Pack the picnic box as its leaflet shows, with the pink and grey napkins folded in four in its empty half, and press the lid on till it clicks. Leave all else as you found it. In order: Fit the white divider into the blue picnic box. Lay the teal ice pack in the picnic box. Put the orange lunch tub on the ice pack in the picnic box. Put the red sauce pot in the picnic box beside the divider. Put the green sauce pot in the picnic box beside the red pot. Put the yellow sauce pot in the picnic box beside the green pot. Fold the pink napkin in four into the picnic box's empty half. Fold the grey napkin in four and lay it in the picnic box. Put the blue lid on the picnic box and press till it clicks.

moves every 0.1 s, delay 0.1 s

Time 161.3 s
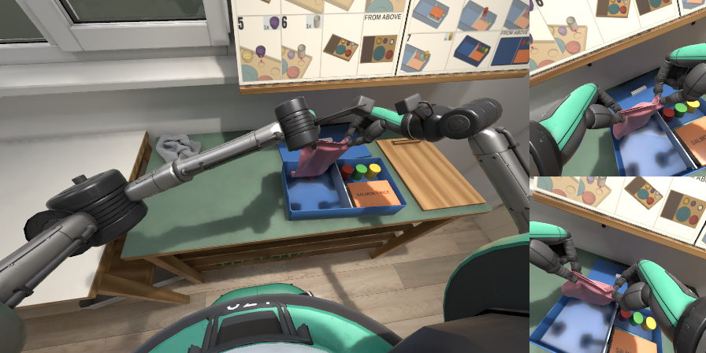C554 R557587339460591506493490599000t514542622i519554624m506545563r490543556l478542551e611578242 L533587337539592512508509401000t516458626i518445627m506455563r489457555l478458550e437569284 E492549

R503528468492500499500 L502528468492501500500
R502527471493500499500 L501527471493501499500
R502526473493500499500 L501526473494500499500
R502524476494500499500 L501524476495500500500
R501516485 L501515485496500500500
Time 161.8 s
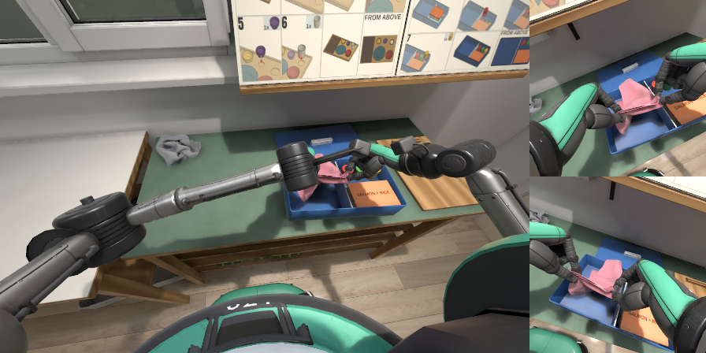C554 R558602323461592494493503600000t514543622i519554624m506545563r490543556l478542551e609580226 L534602321539592500507497400000t516458626i518445627m506455563r489457555l478458550e435577278 E492549

L500505495498500500500
L500500500
hold
hold
hold
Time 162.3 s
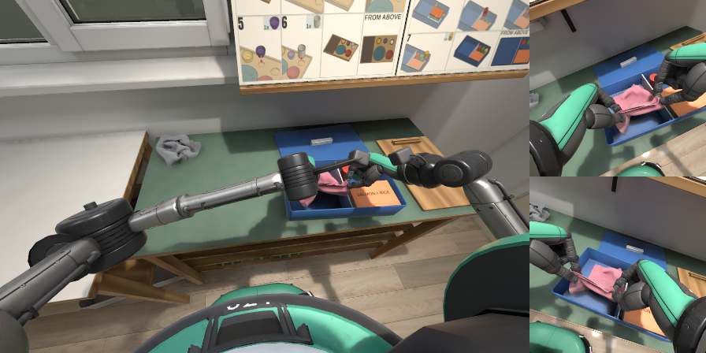C554 R558604320462592493493505600000t514543622i519554624m506545563r490543556l478542551e608580222 L534605318539592498507494400000t516458626i518445627m506455563r489457555l478458550e435579276 E492549

hold
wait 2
R499486510502500500500 L497486510502500500500
R498473520504500501500 L495472519505500500500
R498467525505500501500 L494466525506500501500e499482513
R498468525506500500500 L495468525506500501500e499482513
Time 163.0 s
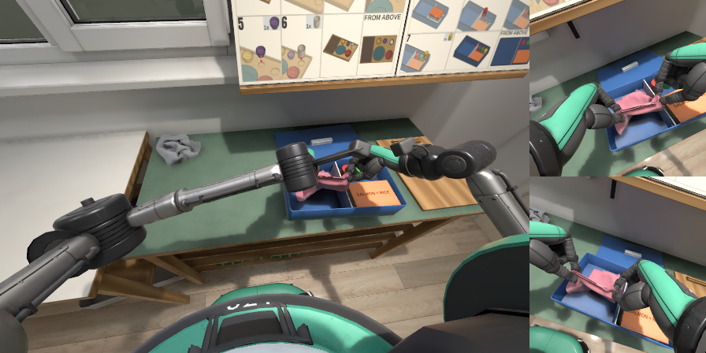C554 R557599325461592495493502600000t514543622i519554624m506545563r490543556l478542551e609580227 L533599323539592501507498400000t516458626i518445627m506455563r489457555l478458550e435576278 E492549

R498468526506500500500 L496468526505500500500e501483512
R498468526506500501500 L496469526505500500500e502484511
R498468526506500501500 L497468526506500500500
R499469524506500500500 L497470524506500501500
R499472520505500500500 L498472520505500500500
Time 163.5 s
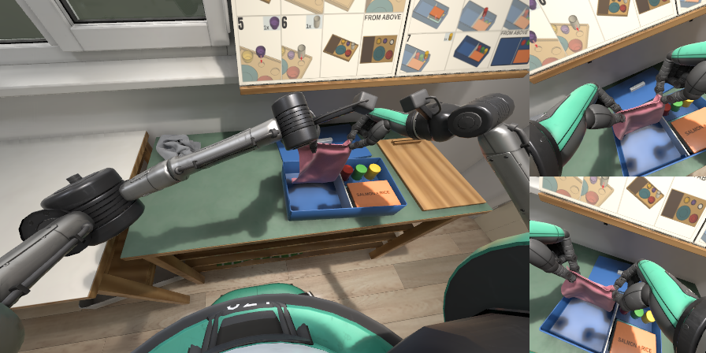C554 R556582338460592505493492599000t514542622i519554624m506545563r490543556l478542551e613576243 L531583336538592510507508401000t516458626i518446627m506455563r489457555l478458550e435567284 E492549

R499475516505500501500 L499474515505500500500
R499476514505500501500 L499476513505500500500
R499477511504500500500 L498477512504499500500
R500485507503501500500 L499485507
L499494503501500500500
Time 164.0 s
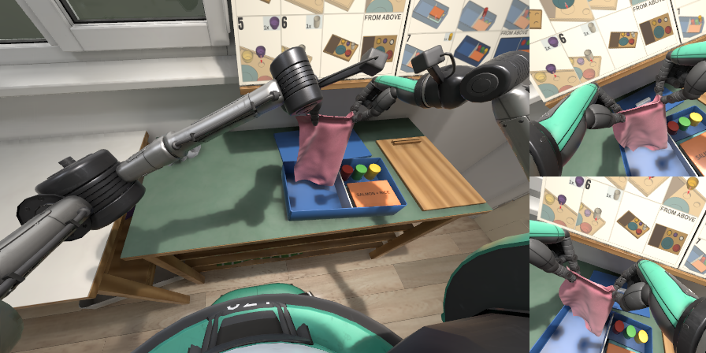C554 R555569347460591512492484598000t514542622i519554624m506545563r490543556l478542551e615571253 L531569345538591518507516402000t516458626i518446627m506455563r489457555l478458550e437561288 E492549

L499500500
R500499500
hold
hold
hold
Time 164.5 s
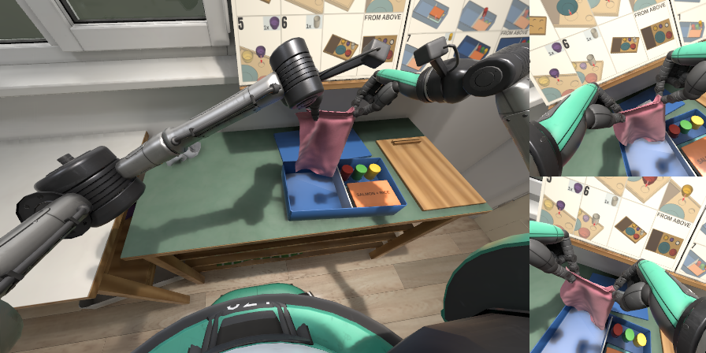C554 R555567348460591513493482598000t514542622i519554624m506545563r490543556l478542551e615570253 L531568346538591518507517402000t516458626i518446627m506455563r489457555l478458550e438561288 E492549

hold
hold
hold
hold
L500499500
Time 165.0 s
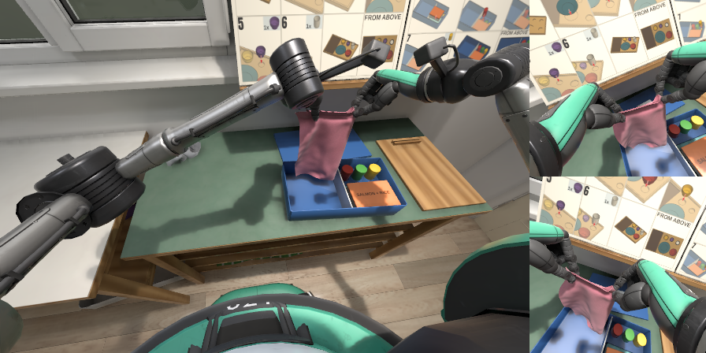C554 R555567348460591513493482598000t514542622i519554624m506545563r490543556l478542551e615570253 L531568346538591518507517402000t516458626i518446627m506455563r489457555l478458550e437561288 E492549

hold
hold
hold
hold
hold
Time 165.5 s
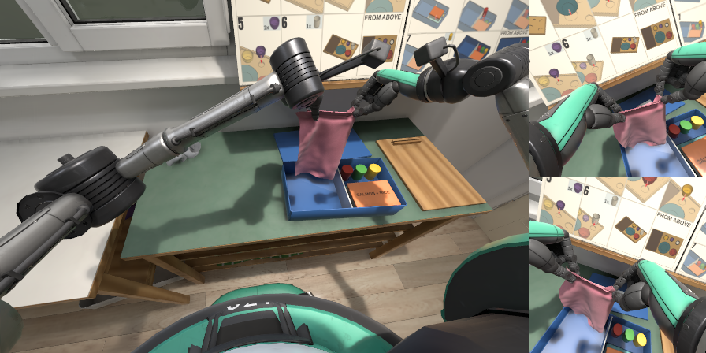C554 R555568348460591513493482598000t514542622i519554624m506545563r490543556l478542551e615570253 L531568346538591518507517402000t516458626i518446627m506455563r489457555l478458550e438561288 E492549

hold
hold
hold
hold
hold
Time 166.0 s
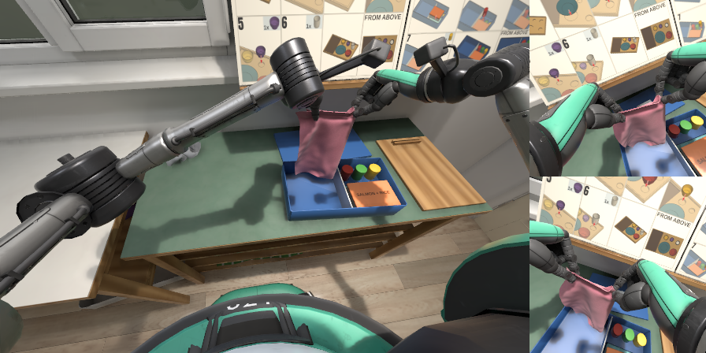C554 R555568348460591513493482598000t514542622i519554624m506545563r490543556l478542551e615570253 L531568346538591518507517402000t516458626i518446627m506455563r489457555l478458550e438561288 E492549

hold
hold
hold
hold
R499506504501500500500 L497505504502500500500
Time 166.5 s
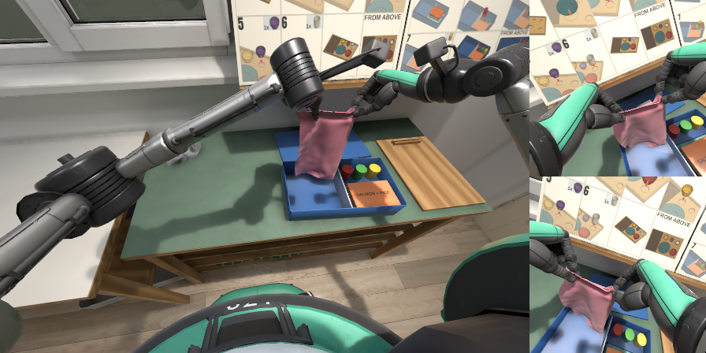C554 R555568348460591513493482598000t514542622i519554624m506545563r490543556l478542551e615570253 L531568346538591518507517402000t516458626i518446627m506455563r489457555l478458550e438561288 E492549

R497512507502499500500 L496510508503500500500
R497516506502500500500 L496515507e494503498
R498517503 L497516502
R500516497500500500500 L499515495499500500500
R501515491498500500500 L500513488498500500500
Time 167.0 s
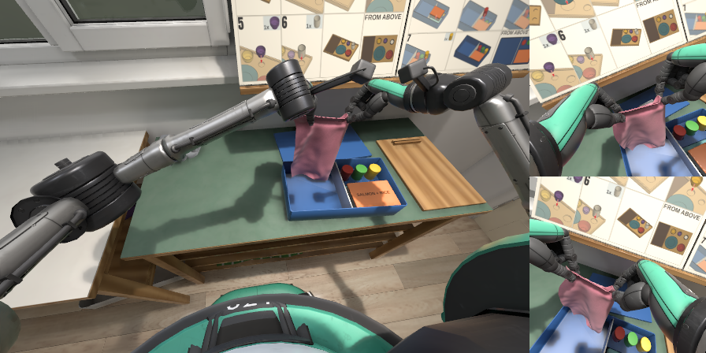C554 R554574350460590515493480598000t514542622i519554624m506545563r490543556l478542551e613573252 L529574348538590520507519402000t516458626i518446627m506455563r489457555l478458550e435562287 E492549

R501513486497500500500 L501511484497500500500
R501511482496500499500 L501511482496500500500
R502512478495500499500 L501512479495500500500
R502514476494500499500 L501514477494500500500
R502517475494500500500 L501517476494500500500
